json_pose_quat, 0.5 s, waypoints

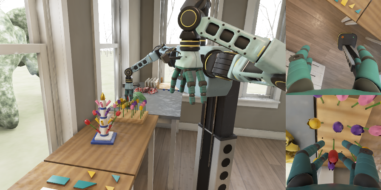R 255 -640 159, 1 0 -100, 38 92 0, 40, tips 19 -28 131, 19 28 131, -19 18 131, -19 -19 132. L 297 330 450, 0 0 -100, 0 -100 0, 112, tips 19 66 131, 19 -66 131, -19 -66 131, -19 66 131. Base. Camera 607 854 604, -29 -92 -26, -96 30 1
{"right": {"position": [0.255, -0.640, 0.159], "rotation": [0.003, 0.196, 0.981, 0.000], "gripper": 0.040, "thumb": [0.019, -0.028, 0.131], "index": [0.019, 0.028, 0.131], "middle": [-0.019, 0.018, 0.131], "ring": [-0.019, -0.019, 0.132]}, "left": {"position": [0.297, 0.330, 0.450], "rotation": [0.001, -1.000, 0.000, 0.001], "gripper": 0.112, "thumb": [0.019, 0.066, 0.131], "index": [0.019, -0.066, 0.131], "middle": [-0.019, -0.066, 0.131], "ring": [-0.019, 0.066, 0.131]}, "base": [0.000, 0.000, 0.000]}

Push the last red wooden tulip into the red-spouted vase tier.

{"right": {"position": [0.273, -0.582, 0.273], "rotation": [0.009, 0.179, 0.984, -0.010], "gripper": 0.041, "thumb": [0.018, -0.028, 0.131], "index": [0.019, 0.029, 0.131], "middle": [-0.019, 0.004, 0.126], "ring": [-0.019, -0.004, 0.127]}, "left": {"position": [0.297, 0.331, 0.450]}}
